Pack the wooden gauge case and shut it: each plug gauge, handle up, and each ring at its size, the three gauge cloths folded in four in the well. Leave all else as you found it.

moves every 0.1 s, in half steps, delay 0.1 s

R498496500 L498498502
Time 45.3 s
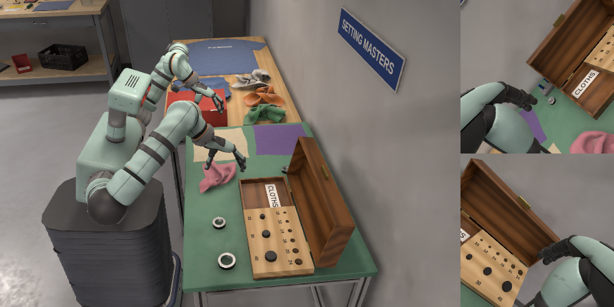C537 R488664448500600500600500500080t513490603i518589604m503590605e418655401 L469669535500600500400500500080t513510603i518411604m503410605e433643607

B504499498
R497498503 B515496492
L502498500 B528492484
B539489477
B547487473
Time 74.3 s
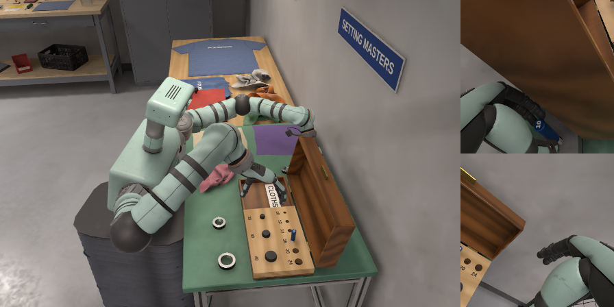C537 R513664418500600500599500485080t513490603i518589604m503590605e437655382 L569735533484598486432500573029t513482604i518440605m503440605e500698598

L496510499
hold
hold
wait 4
L496496499
hold
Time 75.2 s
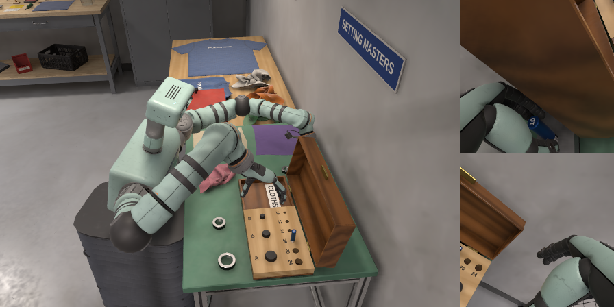C537 R513664418500600500599500485080t513490603i518589604m503590605e437655382 L569737533484598486432500573029t513482604i518440605m503440605e500699598

hold
L498498500t500499500i500501500m500501500
Lt500495500i500505500m500505500
hold
Lt500495500i500505500m500505500
Lt500496500i500505500m500505500
Lt500496500i500505500m500505500
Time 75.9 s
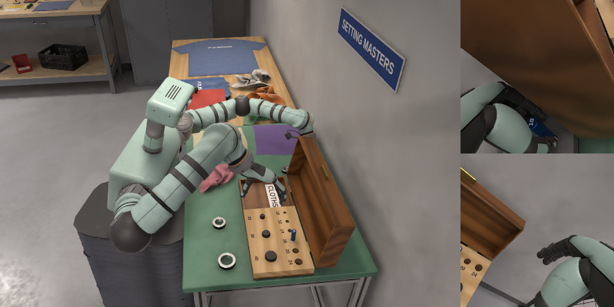C537 R513664418500600500599500485080t513490603i518589604m503590605e437655382 L569737533484598486432500573019t513477604i518445605m503445605e500699598

Lt500496500i500505500m500505500
Lt500496500i500505500m500505500
Lt500496500i500505500m500505500
Lt500501500i500506500m500500499
Lt500498499i500502499m500501499
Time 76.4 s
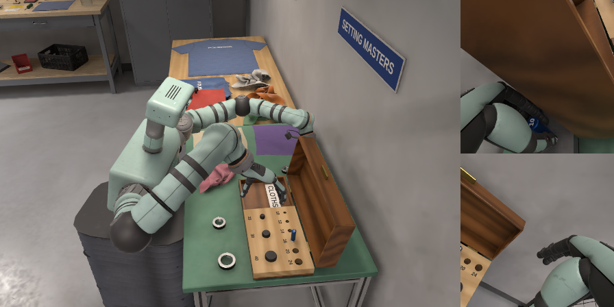C537 R513664418500600500599500485080t513490603i518589604m503590605e437655382 L569737533484598486432500573009t513473605i518451606m503451606e500699598

Lt500490497i500505498m500503499
Lt501483495i499506497m500505499
Lt501485495i499507497m500505498
Lm501507497
Lt501488496
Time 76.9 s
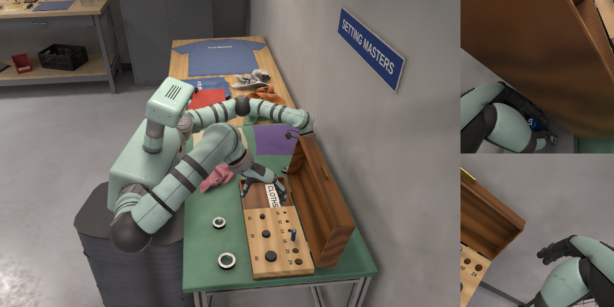C537 R513664418500600500599500485080t513490603i518589604m503590605e437655382 L569737533484598486432500573006t513471604i517453605m503450606e500699598

Li500508497
hold
hold
L498488500e503490495
L498482500
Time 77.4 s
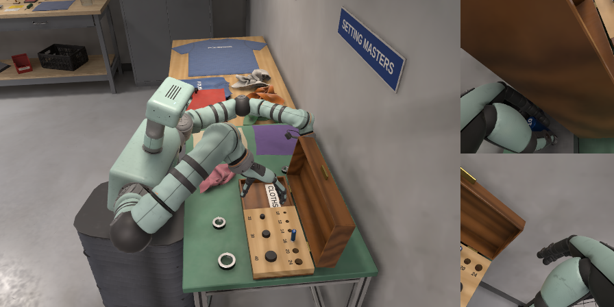C537 R513664418500600500599500485080t513490603i518589604m503590605e437655382 L569737533484598486432500573006t513471604i518454605m504450606e500699598

L498480500
L496480501
L496480501
L498480502
L499484513
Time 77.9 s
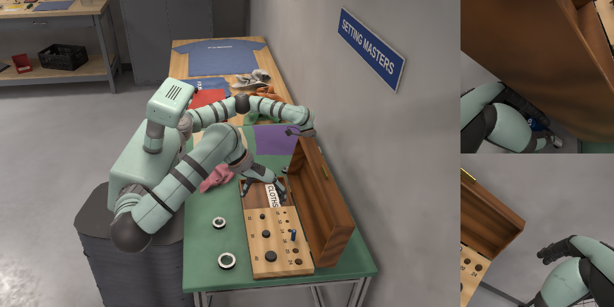C537 R512664418500600500599500485080t513490603i518589604m503590605e437655382 L569732533484598486432500573006t513471604i518454605m504450606e500696598

L498486525
L495486540
L491482549
L483480553
L473480553
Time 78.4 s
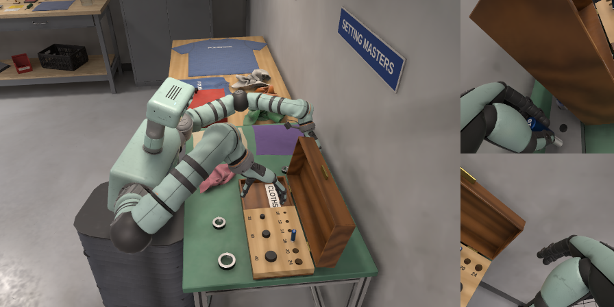C537 R513664418500600500599500485080t513490603i518589604m503590605e437656382 L568729541484598486432500573006t513471604i518454605m504450606e497695602

L462480548t500487495
L452480540t501485495i499508497m500508497
L445482527500498500500t501483494i499509496m500509496
L438486516i499510496
L433488505500498502500
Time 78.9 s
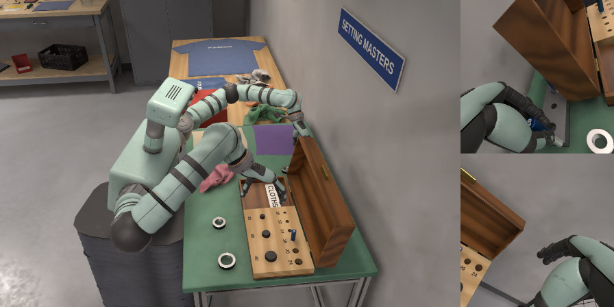C537 R512664418500600500599500485080t513490603i518589604m503590605e437656382 L556724554486598485431501572005t514470604i518454605m503451606e483690616

L430490498500498502500
L428492492
L429492487500498502500
L436492482
L444494472498498500500
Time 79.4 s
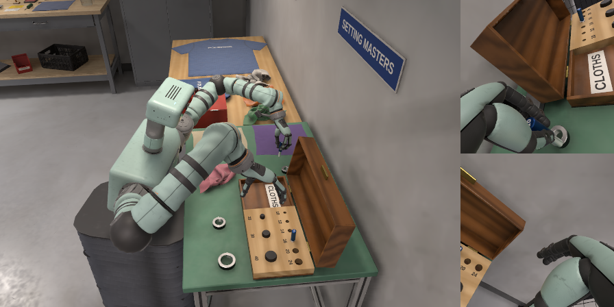C537 R513664418500600500599500485080t513490603i518589604m503590605e437656382 L539723552486598486430500571004t514470604i518455604m503451606e473685622

L451494458498496500500i499507497m501510495
L459494448
L464494442500498502500
L467496438500496502500e531502485
L471496435498496500500e538500477
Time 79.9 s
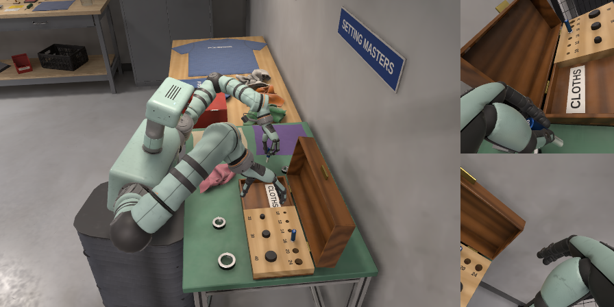C537 R513664418500600500599500485080t513490603i518589604m503590605e437655382 L526722540486598486428500569004t514470604i518456604m503451606e472683622

L477496435498496500500
L487498435
L495498433
L503498434t499487495i499505498m501509495
L509498432500500498500t499488496i499504499m501509496
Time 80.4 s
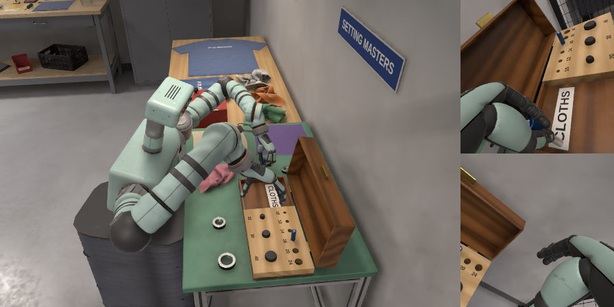C537 R513664418500600500599500485080t513490603i518589604m503590605e437655382 L522722520485598485426499567004t514470604i518455604m503451606e488685611

L511498432t499487495i499505498m501509495
L511500432t499485494i499507497m501510495
L512500434t499484494i499508496
L512500434
L516502435
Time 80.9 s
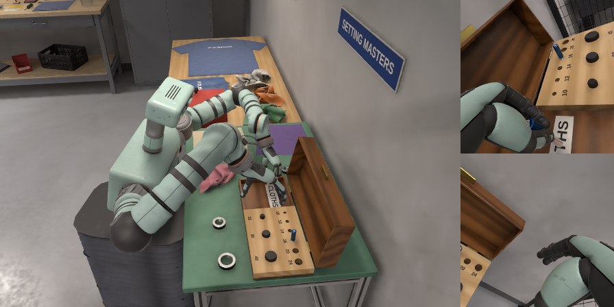C537 R513664418500600500599500485080t513490603i518589604m503590605e437655382 L526723501486598485426499567004t514470604i517455604m503451605e501687594

L523504437
L528506442
L533510447
L533512456
L531512464
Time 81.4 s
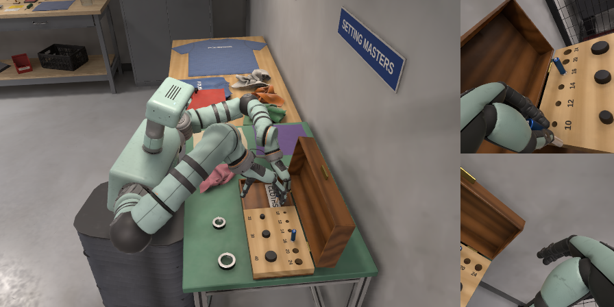C537 R513664418500600500599500485080t513490603i518589604m503590605e437655382 L533725485485598485426499567004t513470604i517455604m503451605e508689581

L523514474
L513514487
L505508497t498487495i500505498
Lt498490496i500503499m501509495
hold
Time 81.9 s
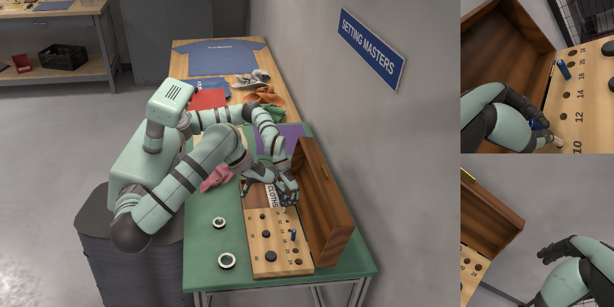C537 R513664418500600500599500485080t513490603i518589604m503590605e437655382 L539729479486598485426500567004t513470604i517455604m503451605e510693573

Lt498489496
Lm501509496
hold
hold
L499496504
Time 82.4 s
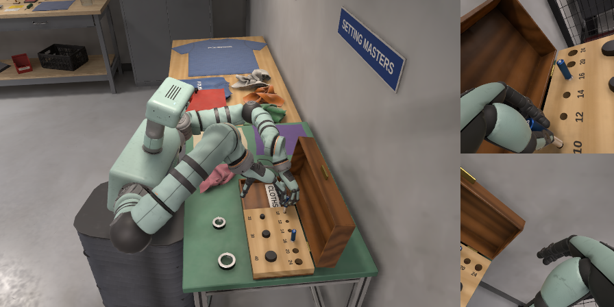C537 R512664418500600500599500485080t513490603i518589604m503590605e437655382 L539729479486598485426500567005t513470604i518455604m503451605e510693574

hold
hold
hold
L496496501502500498500
L496496499503500493500
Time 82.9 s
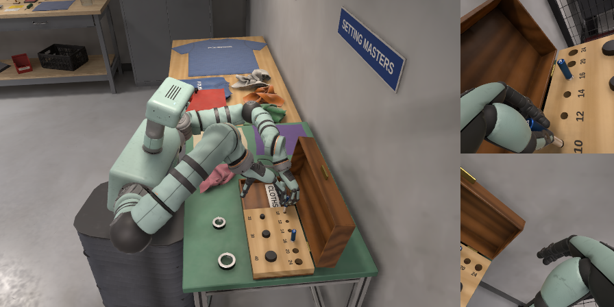C537 R513664418500600500599500485080t513490603i518589604m503590605e437655382 L539729479487598485426500567005t513470604i518455604m503451605e510693574

L493498497502500491500
L494496499504500491500
L494496499504500491500
L494496499504500491500
L496498501505500493500
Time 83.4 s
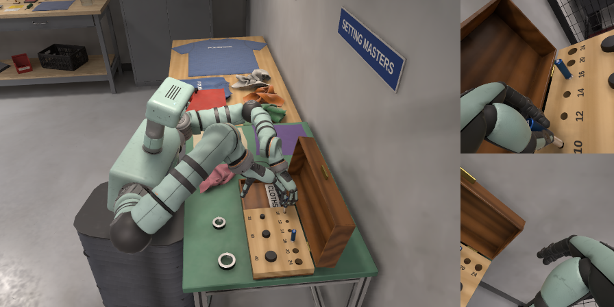C537 R512664418500600500599500485080t513490603i518589604m503590605e437655382 L538729478494599488426504567005t513470604i518455604m503451605e510692573

L496500501
L498502500
L498502502
L498502502
L498502502
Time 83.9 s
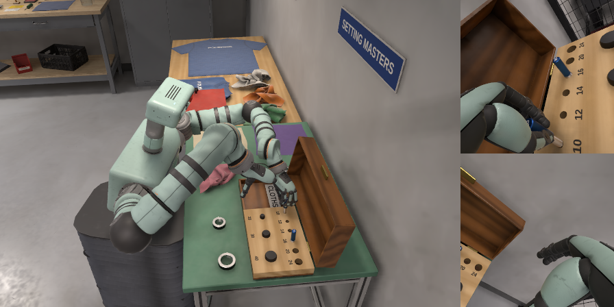C537 R513664418500600500599500485080t513490603i518589604m503590605e437655382 L538730478496599490426504567005t513470604i518455604m503451605e510692572

L497502503
L497502503
L498502500
L498504500
L498506502
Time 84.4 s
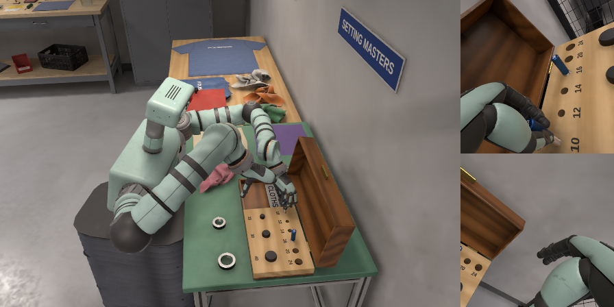C537 R512664418500600500599500485080t513490603i518589604m503590605e437655382 L538732478496599490426504567005t513470604i518455604m503451605e511693572

L498506502
L497506503
L496506501
L498506500
L498504502
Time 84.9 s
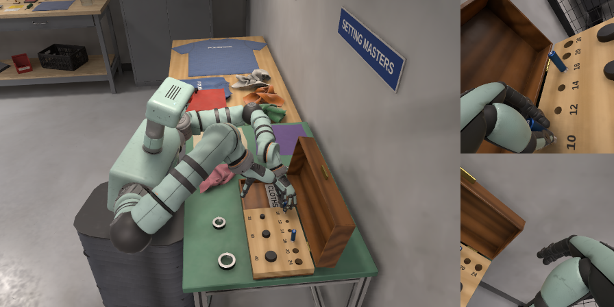C537 R512664418500600500599500485080t513490603i518589604m503590605e437655382 L538735478496599490426504567005t513470604i518455604m503451605e511694572

L498502502
L498502502i500502499m501510495
hold
L496500501
L496502501
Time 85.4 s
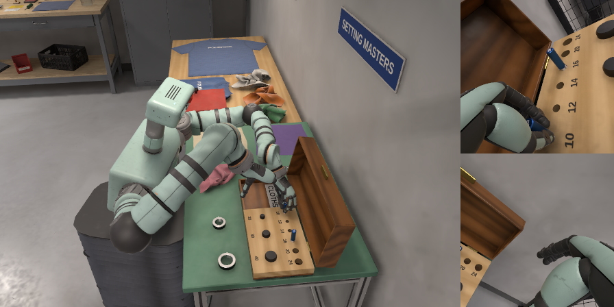C537 R512664418500600500599500485080t513490603i518589604m503590605e437655382 L538736478496599490426504567005t513470604i518455604m503451605e511695572

L498502502
L498502502t499488496i499503499
Lt499486495i499504499m501511495
Lt499484494i499505498m501511494
Li500506498
